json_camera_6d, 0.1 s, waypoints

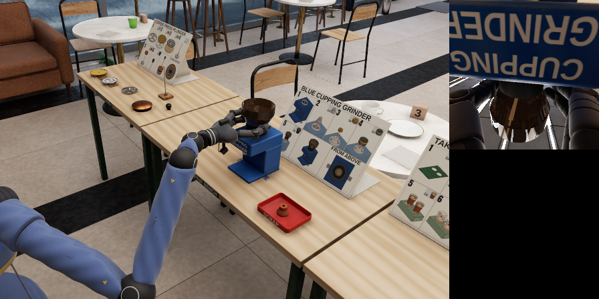R 112 -104 1456, 83 -32 45, -55 -46 70, 81, tips 0 -56 177, 15 44 178, -15 52 178. Base. Camera 1683, 2 -84 -53
{"arm": {"position": [0.112, -0.104, 1.456], "rotation": [0.015, 0.830, 0.557, -0.551, -0.458, 0.698], "gripper": 0.081, "thumb": [0.000, -0.056, 0.177], "index": [0.015, 0.044, 0.178], "middle": [-0.015, 0.052, 0.178]}, "base": [0.000, 0.000, 0.000]}

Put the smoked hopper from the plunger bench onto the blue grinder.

{"arm": {"position": [0.112, -0.097, 1.460], "rotation": [0.002, 0.835, 0.550, -0.545, -0.460, 0.701], "gripper": 0.067, "thumb": [0.000, -0.038, 0.175], "index": [0.015, 0.033, 0.176], "middle": [-0.015, 0.033, 0.175]}, "base": [0.000, 0.000, 0.000]}
